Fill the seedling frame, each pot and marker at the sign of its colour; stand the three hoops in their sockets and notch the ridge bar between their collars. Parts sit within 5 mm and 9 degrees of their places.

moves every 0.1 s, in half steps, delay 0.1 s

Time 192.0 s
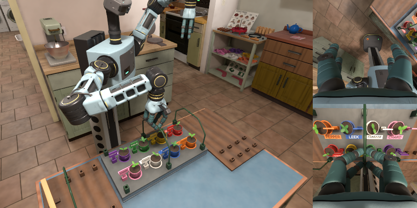C535 R500637405499600499417498444001t519492630i519509631m481508631r481491630e430602385 L545574532500600500473500404111t519566631i519434631m481434631r481566631e499545588

R500514503
R500514503
R500514503
R497514502
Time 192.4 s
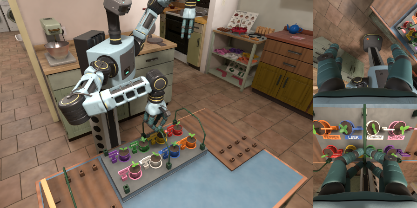C535 R500640405499600499417498444001t519492630i519509631m481508631r481491630e429603385 L545574532500600500473500404111t519566631i519434631m481434631r481566631e499545588

R497514502
R497514502
R498512501
hold
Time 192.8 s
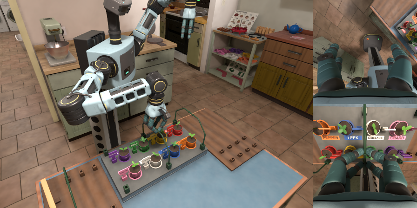C535 R500643405499600499418498443001t519492630i519509631m481508631r481491630e429603385 L545574532500600500473500404111t519566631i519434631m481434631r481566631e499545588

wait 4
Rt500509496
R498502501
hold
hold
R498500501t500508497i500486493m500487494r500513494
Rt500503499i500494498m500494498r500505498
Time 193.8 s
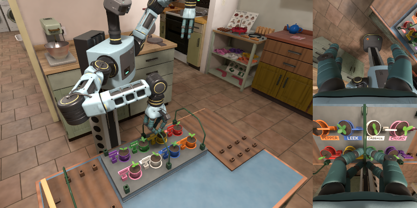C535 R500644405499600498418498444003t519491631i519509631m481509631r481490631e428603385 L545574532500600500473500404111t519566631i519434631m481434631r481566631e499545588

Rt500499500i500501500m500501500r500499500
Rt500497500i500503500m500503500r500497500
R498498501t500496500i500505500m500505500r500496500
R498492501t500488500i500512500m500512500r500488500
R494474499
R484456492t500493500i500507500m500508500r500493500
